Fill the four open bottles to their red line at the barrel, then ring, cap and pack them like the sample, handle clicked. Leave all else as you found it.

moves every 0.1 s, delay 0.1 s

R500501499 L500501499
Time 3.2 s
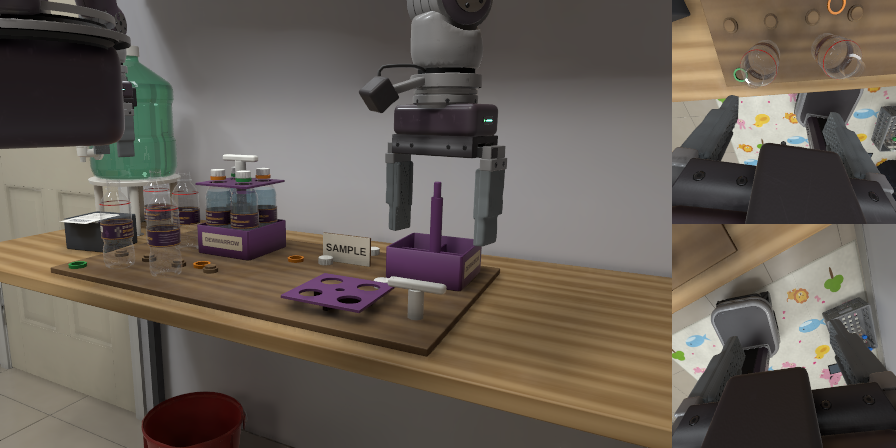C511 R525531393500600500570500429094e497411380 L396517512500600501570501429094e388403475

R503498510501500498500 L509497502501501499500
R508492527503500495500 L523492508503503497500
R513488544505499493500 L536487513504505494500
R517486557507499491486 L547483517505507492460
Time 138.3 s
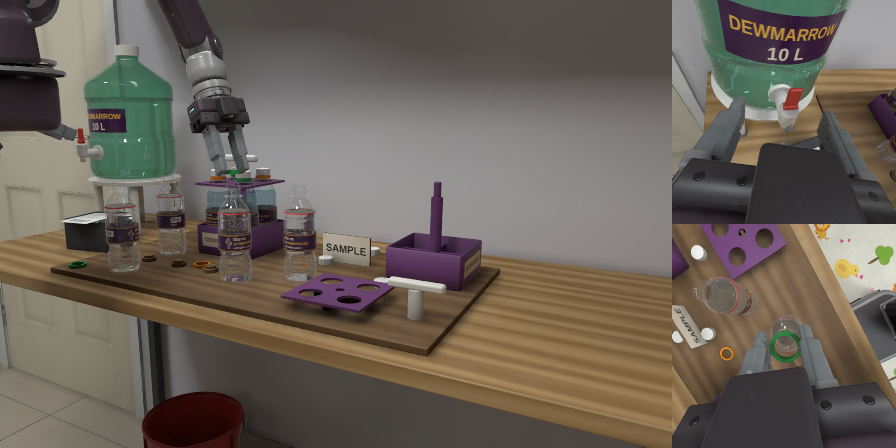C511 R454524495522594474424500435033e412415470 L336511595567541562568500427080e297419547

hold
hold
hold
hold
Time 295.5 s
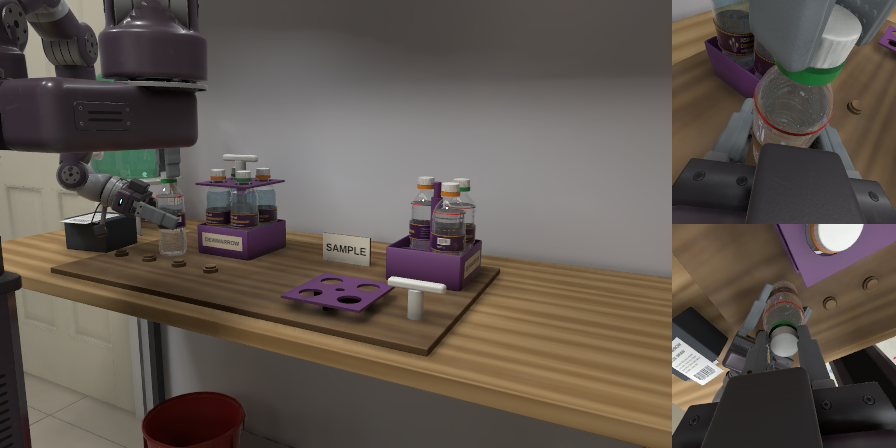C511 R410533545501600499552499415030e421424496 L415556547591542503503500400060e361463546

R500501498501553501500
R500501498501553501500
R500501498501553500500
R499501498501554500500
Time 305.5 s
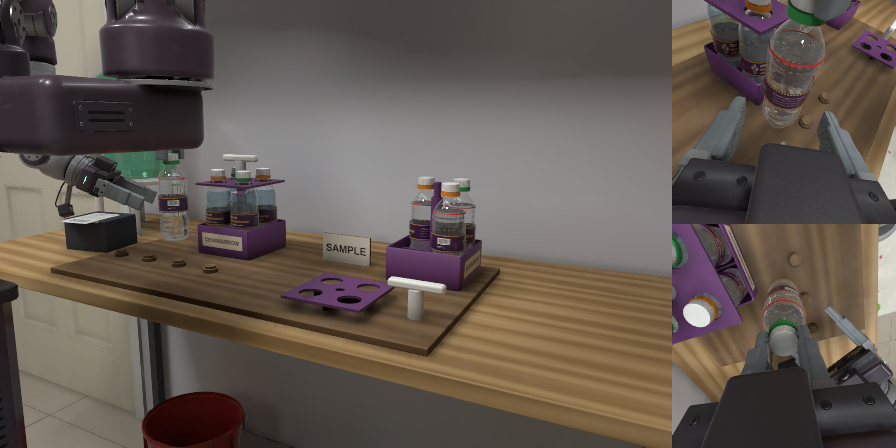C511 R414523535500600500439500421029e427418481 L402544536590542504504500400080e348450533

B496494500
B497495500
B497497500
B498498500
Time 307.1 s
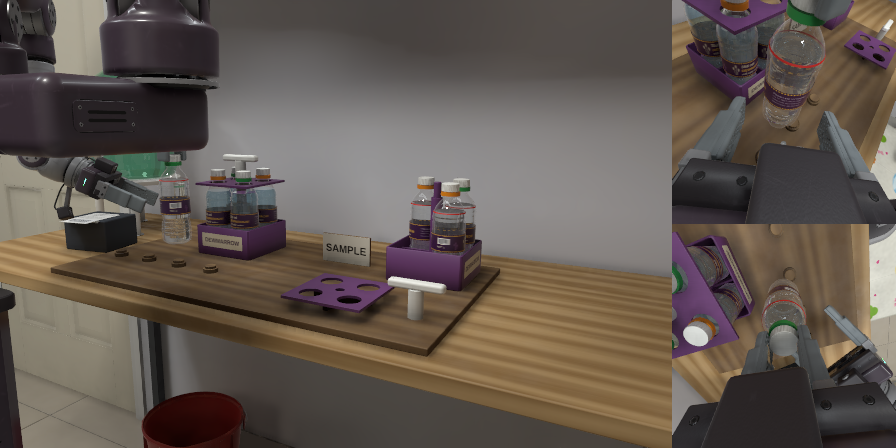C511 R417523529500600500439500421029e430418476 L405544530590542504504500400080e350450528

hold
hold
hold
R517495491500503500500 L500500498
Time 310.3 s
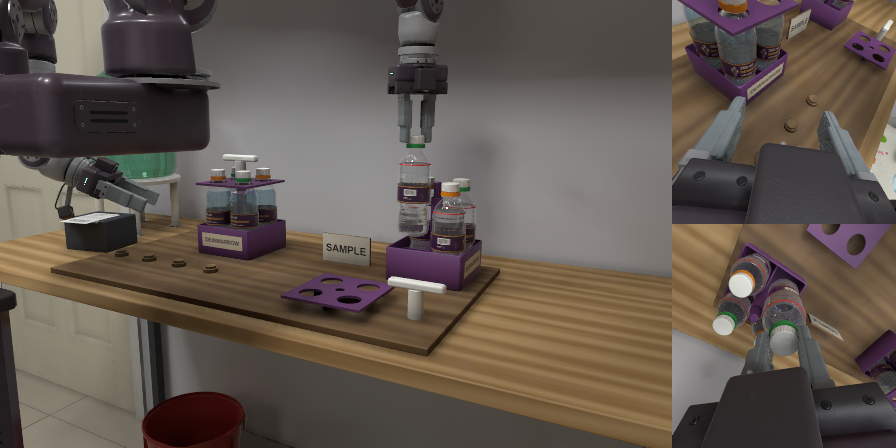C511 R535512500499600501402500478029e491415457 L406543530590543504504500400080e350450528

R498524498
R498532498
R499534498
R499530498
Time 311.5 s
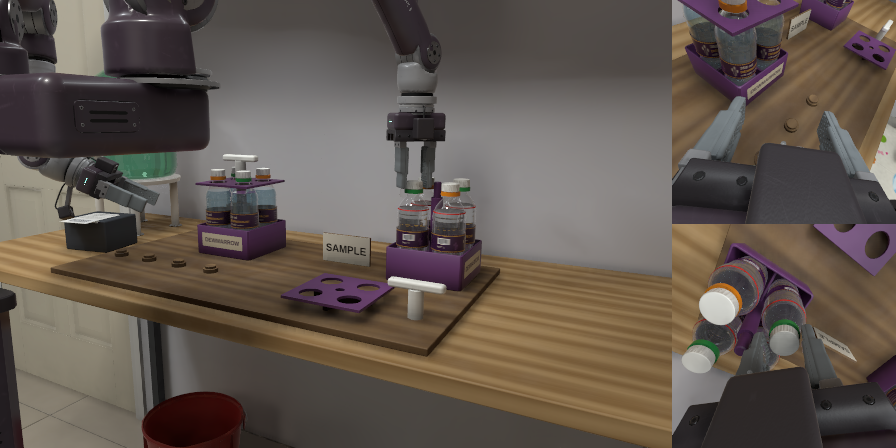C511 R535533500499600500402500478037e496426461 L406543530590543504504500400080e350450528

hold
hold
R498500499
hold
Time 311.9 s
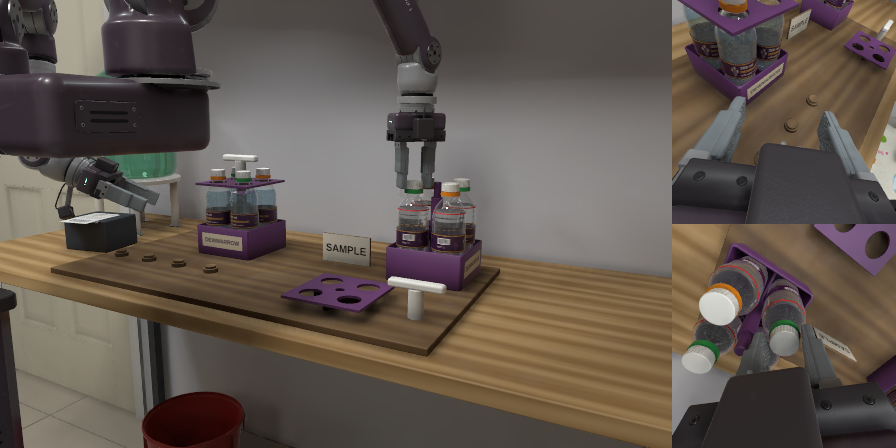C511 R535533500499600500402499478037e496426461 L406543530590543504504500400080e350450528

hold
hold
R500486496500499500500
R503474492500497500500
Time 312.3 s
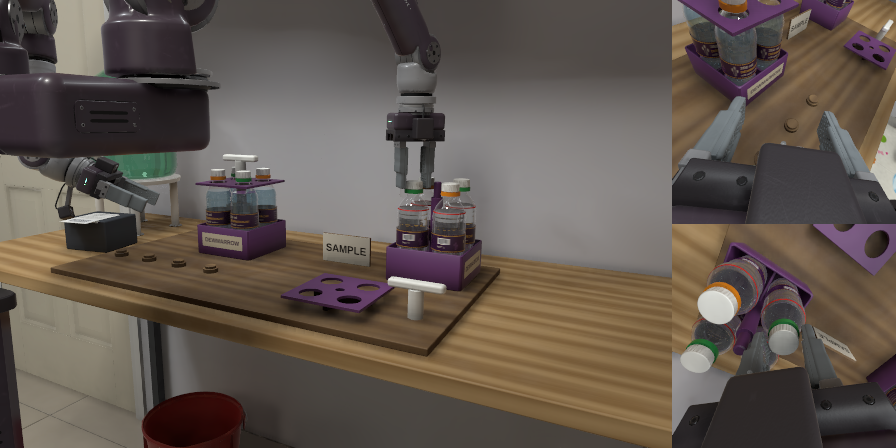C511 R535532500499600500402499478037e496425461 L406543530590543504504500400080e350450528

R511477483500491500500
R520487473500485500500
R528494461499479500500
R535497452499473500483
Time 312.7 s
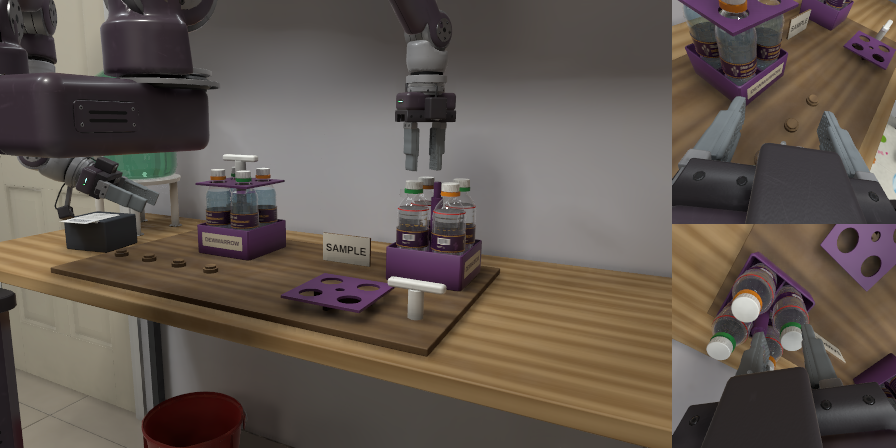C511 R541524492500600500408500462037e498420453 L406543530590542504504500400080e350450528

R536500447500469500500
R534502445499467499500
R529506443499466499500
R524511441499465498500
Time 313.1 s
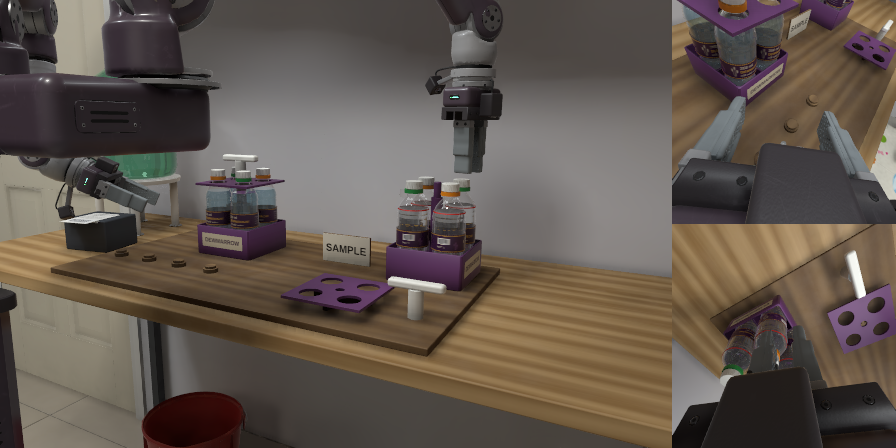C511 R557524469500600500436500424020e506422441 L406543530590543504504500400080e350450528

R519516440499468497500
R516518440499472495500
R513520440498480492500
R512522439498488490500
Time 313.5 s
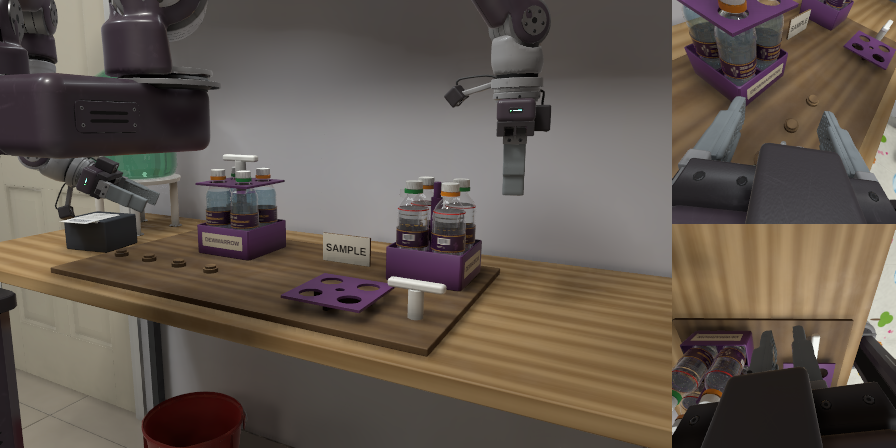C511 R565530444506600500476502403020e511424427 L406543530590543504504500400080e350450528

R512522439498497488500
R510522439498502486500
R506521438497504485500
R502518437496505485500
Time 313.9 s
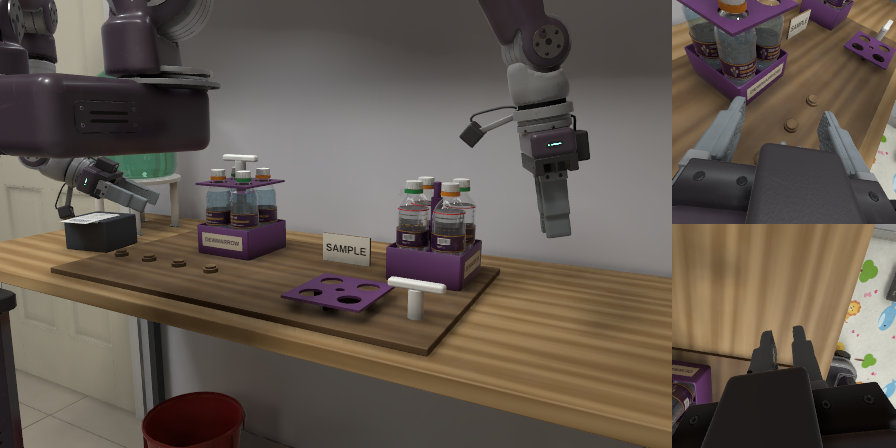C511 R570540417524597498480502402020e512428413 L406543530590543504504500400080e350450528

R497515444495504486500
R494513454496501488500
R492510461495497489500
R488510469492488489500
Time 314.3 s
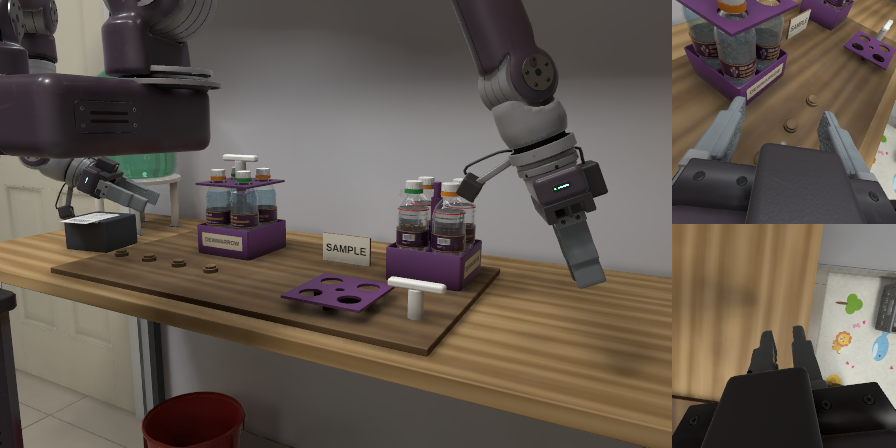C511 R568546395541591491478500402020e504436403 L406543530590543504504500400080e350450528

R483511479489478488500
R478512492487467487500e462529500
R475512502485459487500e477518495
R474512509483456487500
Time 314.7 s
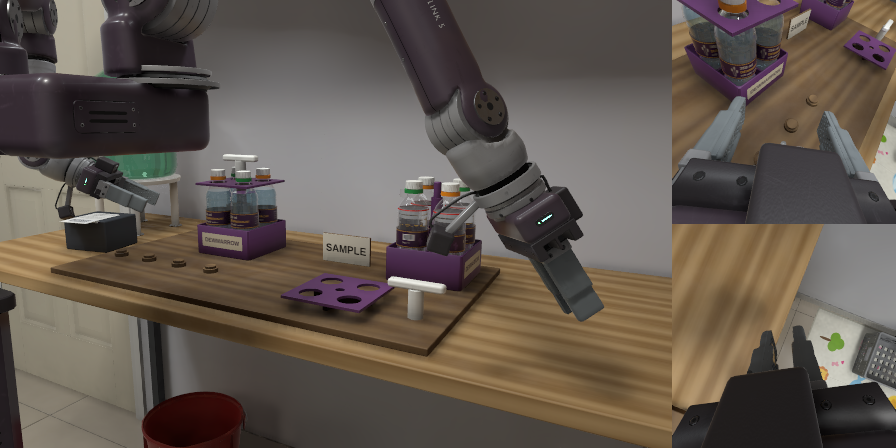C511 R560551390560580498517485403020e488447399 L406543530590543504504500400080e350450528

R471512516484455486500
R466510523485456483500
R461508528486457481500
R458506530488462479500
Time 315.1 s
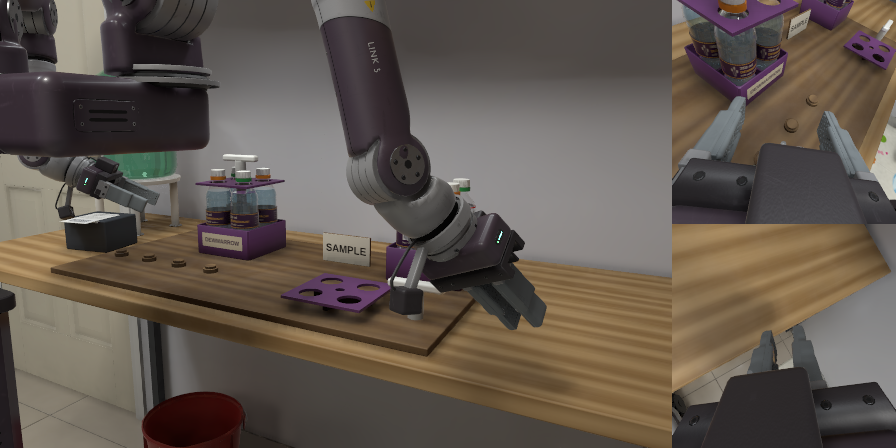C511 R547555398570567524564454439020e484452391 L406543530590543504504500400080e350450528

R455504532490466477500
R453502535492468475500
R450502538494470473500e511532467
R448500539496472471500e507537469
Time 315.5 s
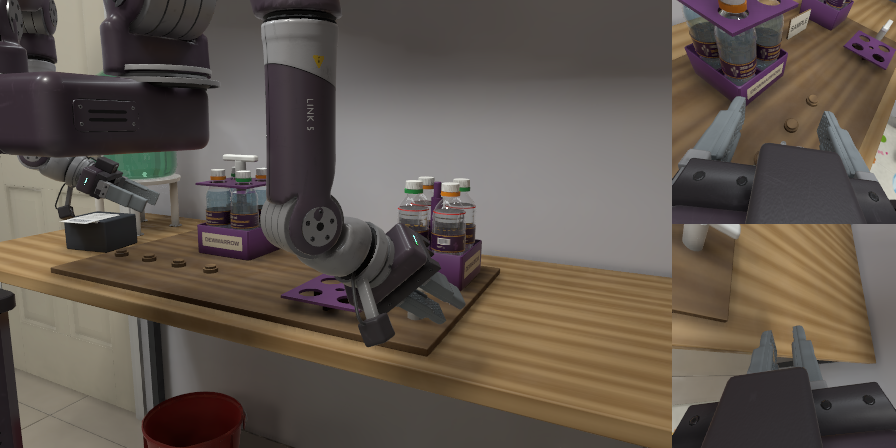C511 R527555414572547551562423483020e482462379 L406543530590543503504500400080e350450528

R446500539498473471500
R445499540499473472500
R447498538499474474500
R455499531499479479500
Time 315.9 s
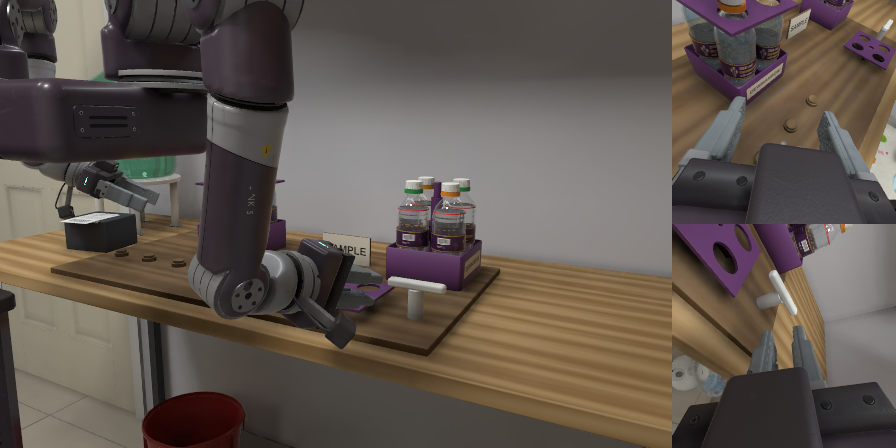C511 R505554431562520576525403505020e473477373 L406543530590543504504500400080e350450528

R467500522500485485500
R482501510500491493500
hold
R498502498
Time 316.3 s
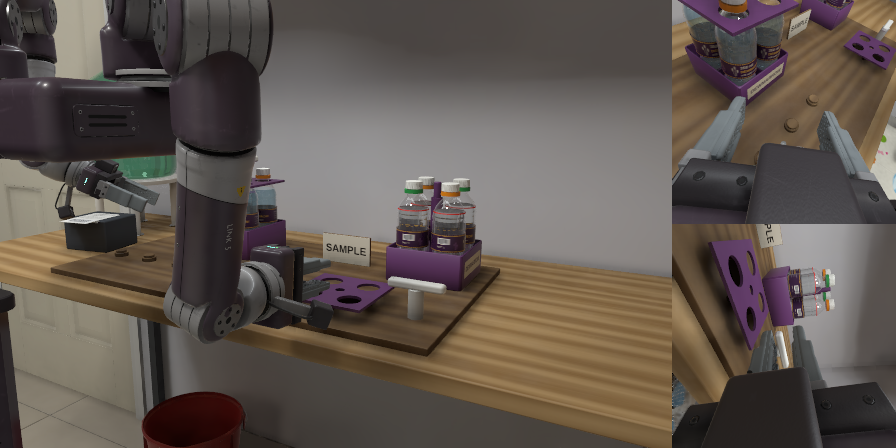C511 R494553440550510586504400509020e470481373 L406543530590543504504500400080e350450528

hold
R498505500501500500493
R495516506
R493525511501500501500
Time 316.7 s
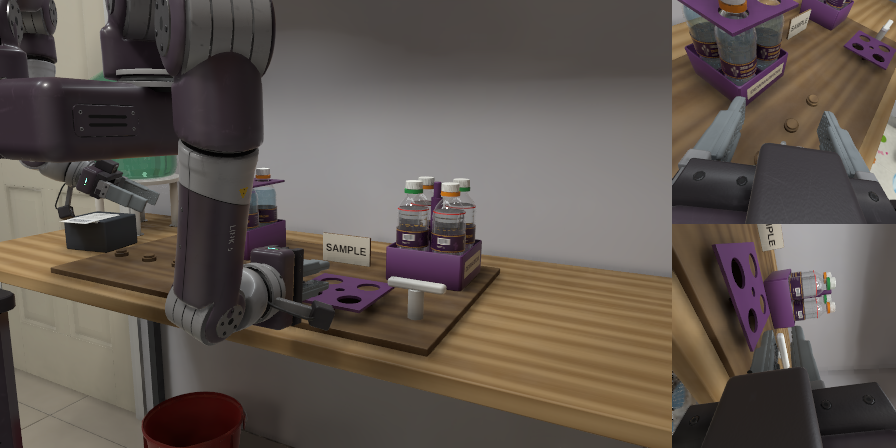C511 R493555441550509586505400508013e470485374 L406543530590543504504500400080e350450528

R491529513501500501500
R492528513501500501500
R495521512501500501500
R499513511
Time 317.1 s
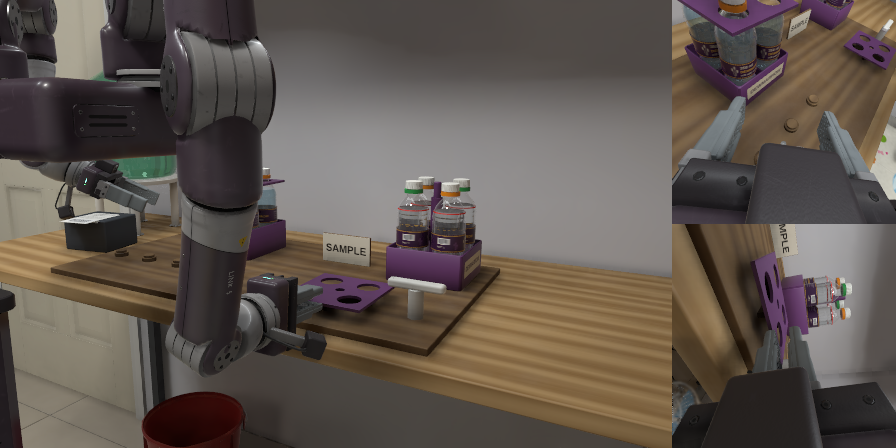C511 R491567447549508587506400506013e471497379 L406543530590543504504500400080e350450528

R502507510500500500500
R504502510
R505500509
R504500507502501499500
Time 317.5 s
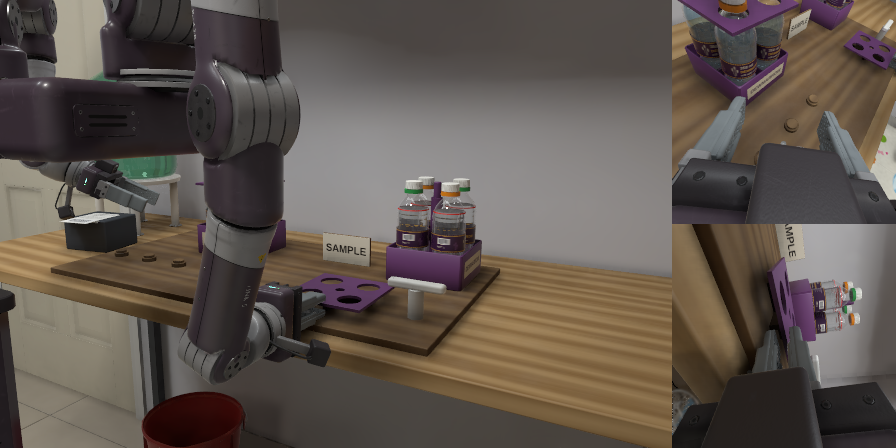C511 R493569453549508587506400506013e477499386 L406543530590543504504500400080e350450528

R503500504505501497500
R501500502506500497500
R499501497500500500500
L500500499
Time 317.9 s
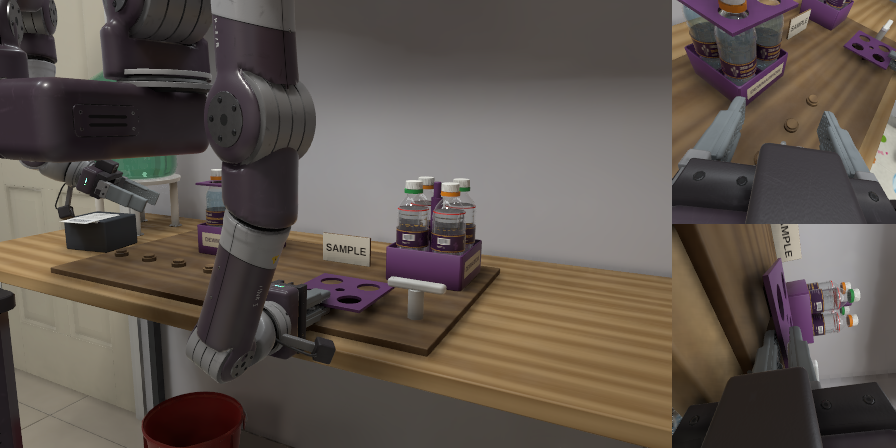C511 R494569455549505587504400503013e478501389 L406543530590543504504500400080e350450528

hold
hold
hold
hold
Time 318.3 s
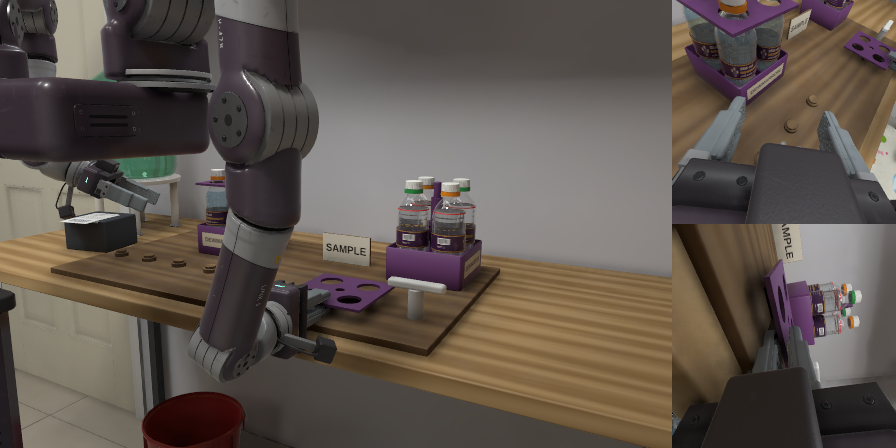C511 R494569455549505587504400503013e478501389 L406543530590543504504500400080e351450528

R498500496 L499501499
R495501490
R492501484499500501500
R491499482499501501500
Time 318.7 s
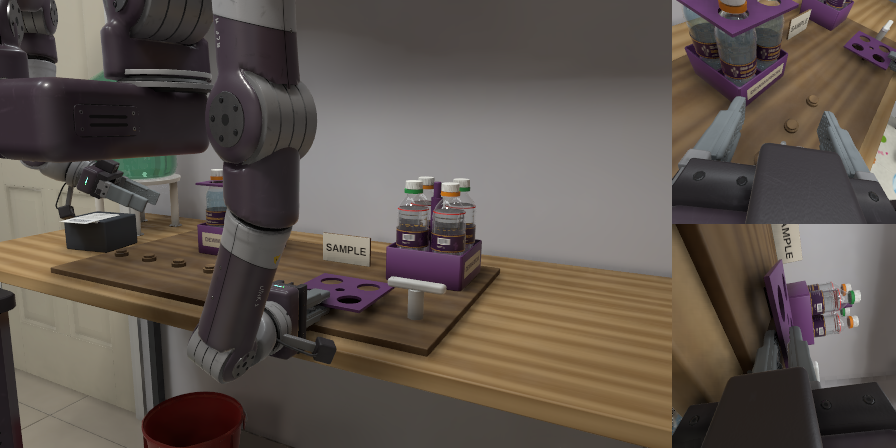C511 R493569453549505587504400504013e475500385 L406543530590543504504500400080e351450528

R491497483499500501500
R496490485499500501500
R501482487
R504477490
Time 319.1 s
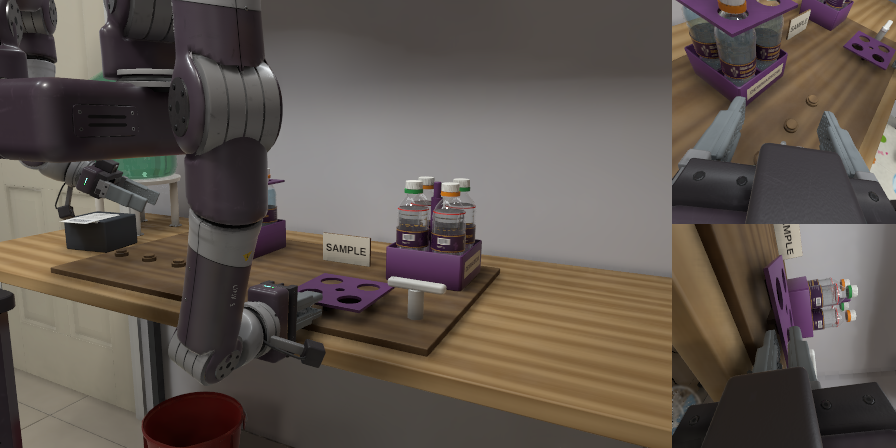C511 R491566448550508586506400506013e471494378 L406543530590542504504500400080e351450528

R506473491
R506473491e522474499 Le507502503
R506475491
R503485494
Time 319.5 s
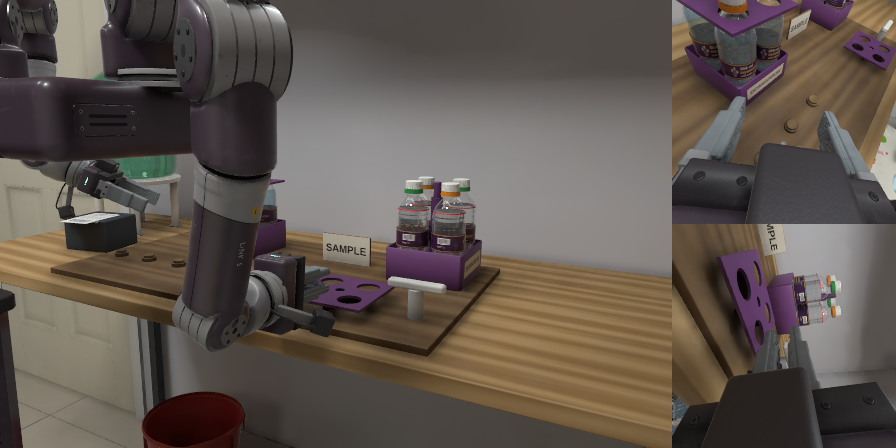C511 R495554444550509586506400506013e475483374 L406543530590542503504500400080e351450527

hold
hold
hold
R495514500
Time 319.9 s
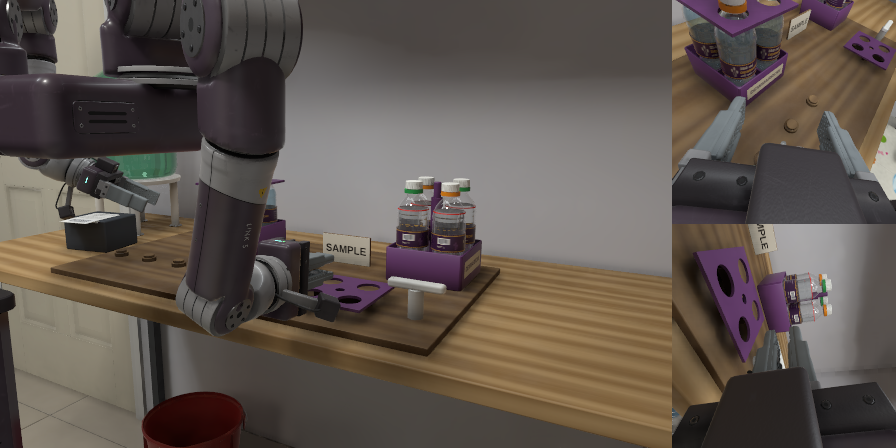C511 R495552444550508586506400506013e476482374 L406543530590543504504500400080e351450527

R491527503
R489532505
R488532505499500500500
R492526506
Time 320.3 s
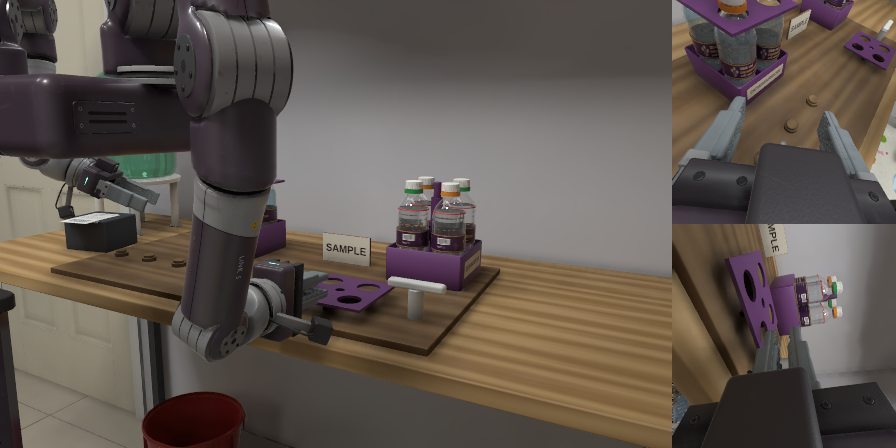C511 R492563446550507587505400505013e472495376 L406543530590543504504500400080e351450527

R496517508
R501509509
R504503509500500500500
R505501508
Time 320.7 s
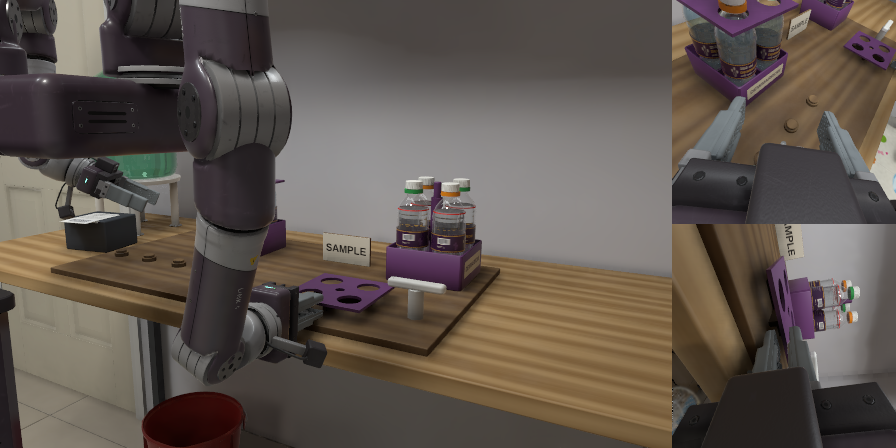C511 R492569451549508587506400506013e476500383 L406543530590543504504500400080e351450527

R504500507501500499500
R503499506504500498500
R501500503507501497500
R500500499505501497500
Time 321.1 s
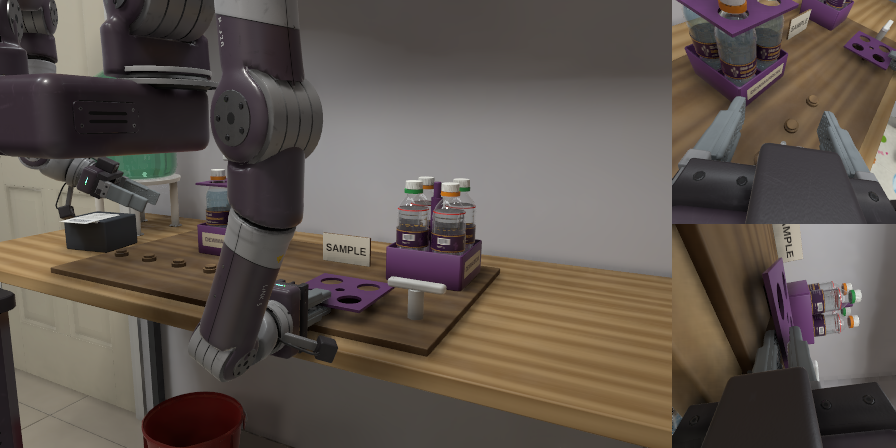C511 R494569455549505587504400503013e479501387 L406543530590543504504500400080e351450527

R499501499500499500500 L500500499
hold
R498501497
R498501497501500500500
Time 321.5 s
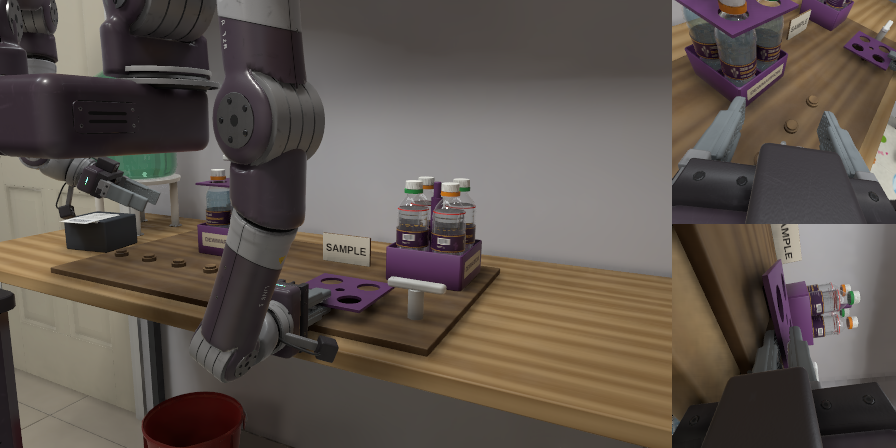C511 R494569455549505587504400504013e480501388 L406543530590543504504500400080e351450527

hold
hold
L499501499
R497501494500500500500
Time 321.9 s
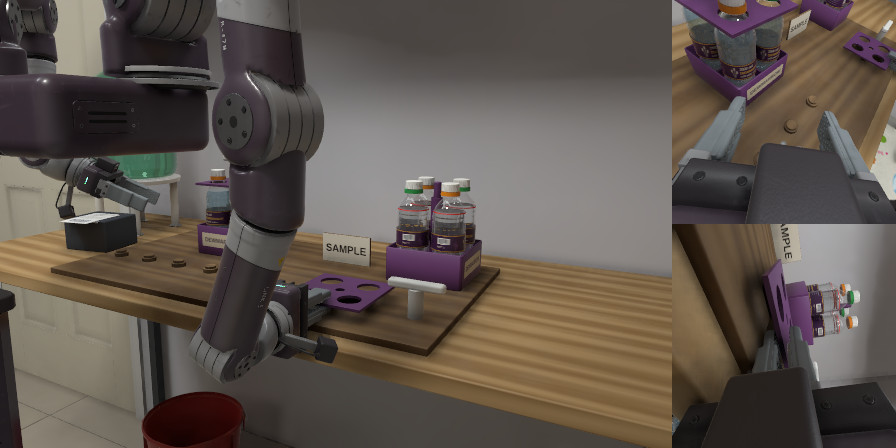C511 R494569455549505587504400503013e480501388 L406543530590543504504500400080e351450527

R493501488499500501500
R490501483499500501500
R490500482499500501500
R493496484499500501500
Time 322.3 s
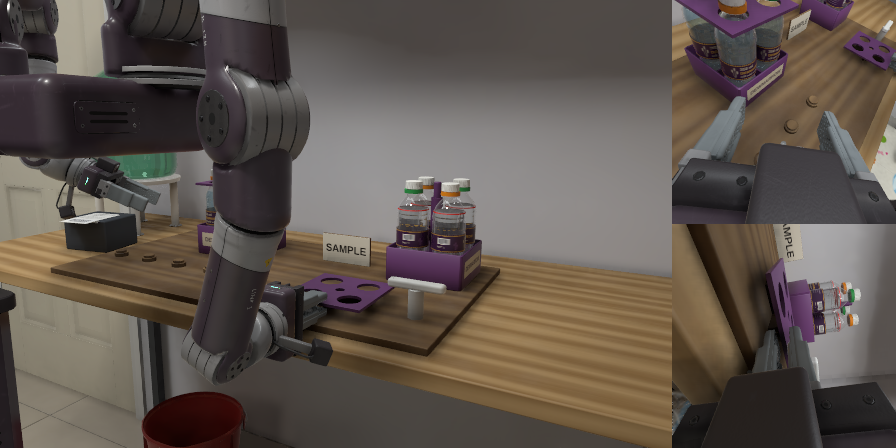C511 R492569451549506587505400504013e473500380 L406543530590543504504500400080e351450527

R498488487499500501500
R502480488
R505474490
R507472491
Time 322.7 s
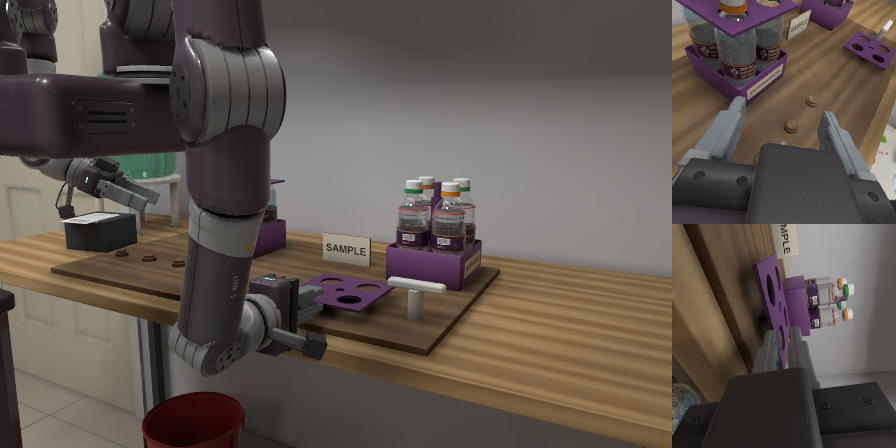C511 R492562446549508587506400506013e473491376 L406543530590543504504500400080e351450527

R506473491
R504479492
R501490495
hold
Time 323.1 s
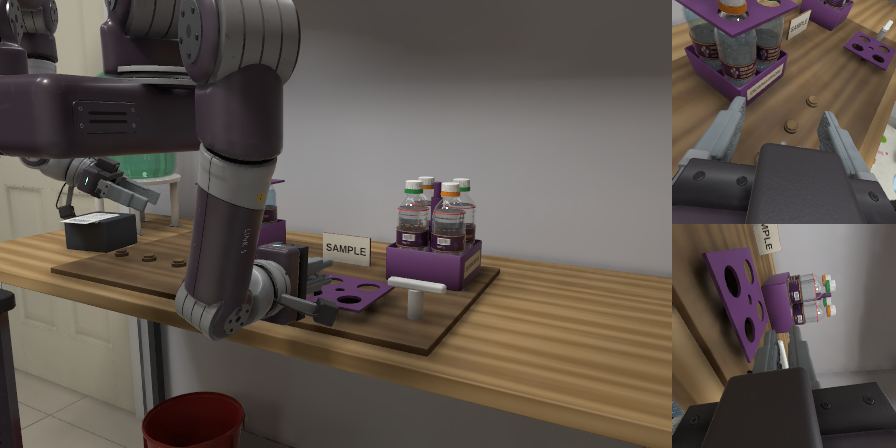C511 R495552444549509587506400507013e475482374 L406543530590542504504500400080e351450527

R499500498
hold
R497506499
R493519502
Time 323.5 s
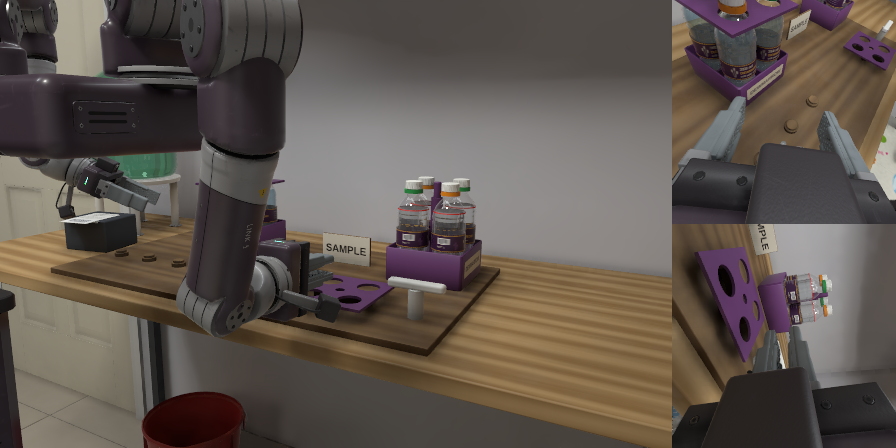C511 R495552444549508587506400506013e475483374 L406543530590543504504500400080e351450527

R490529504
R489533506
R491530506
R494521507
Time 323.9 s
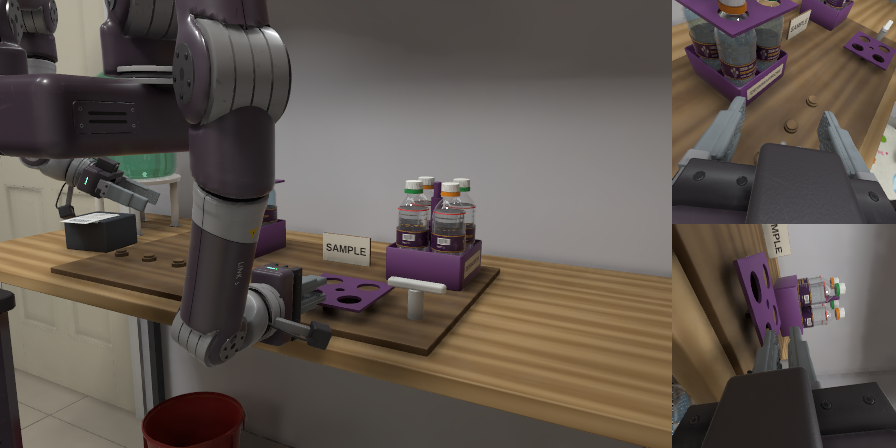C511 R492564447549507587505400505013e472496377 L406543530590543504504500400080e351450527

R498513508
R502506509
R504501509500501500500
R505500508501501499500
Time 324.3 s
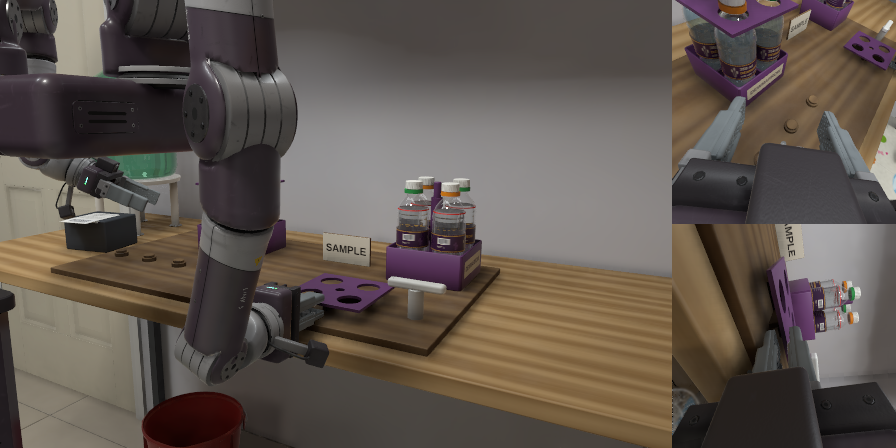C511 R492569452549508587506400505013e477500383 L406543530590543504504500400080e351450527

R504500507503501498500
R503500504505501497500
R501499501506501497500
R498501498501500500500 L499500498
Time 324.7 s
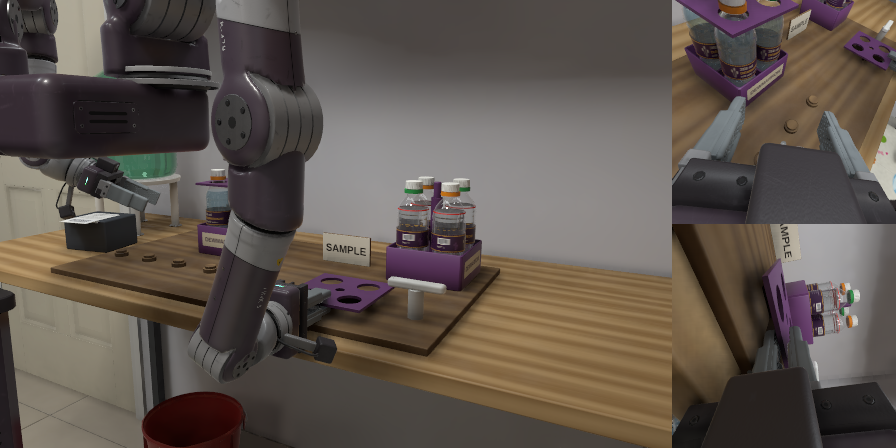C511 R494569455550505587504400503013e479501387 L406543530590543504504500400080e351450527

hold
hold
R498500497500500500500
hold
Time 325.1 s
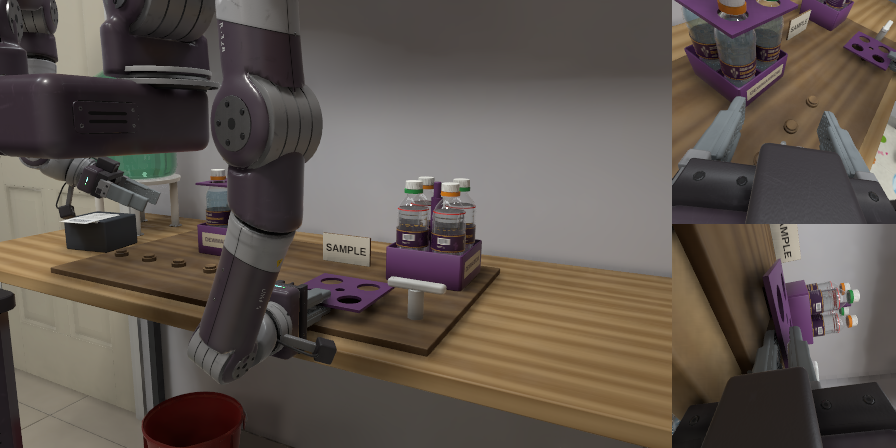C511 R494569455549504587504400503013e479501388 L406543530590543504504500400080e351450527

hold
hold
R498501495
R494501489499500500500
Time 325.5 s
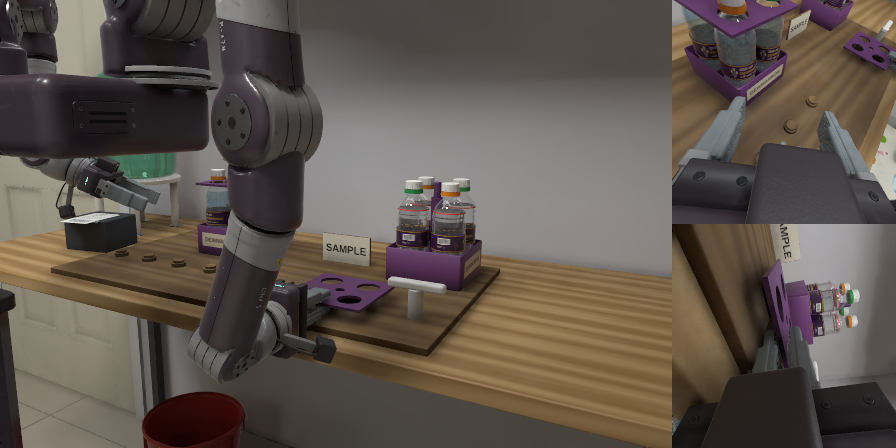C511 R494569455549504587504400503013e479501388 L406543530590543504504500400080e351450527

R491501484498500501500
R490500482498500501500
R492498482498500501500
R497490486
